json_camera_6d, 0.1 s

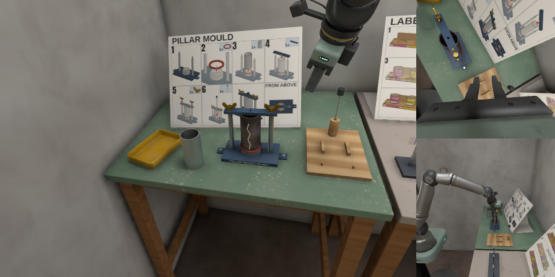R 243 -131 592, 0 53 85, 53 -72 45, 28. Camera 460, -11 -82 -57
{"arm": {"position": [0.243, -0.131, 0.592], "rotation": [-0.847, -0.450, 0.282, 0.531, -0.718, 0.451], "gripper": 0.028}}

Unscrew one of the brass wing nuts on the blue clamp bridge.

{"arm": {"position": [0.195, -0.124, 0.592], "rotation": [-0.976, -0.114, 0.183, 0.209, -0.708, 0.674], "gripper": 0.028}}
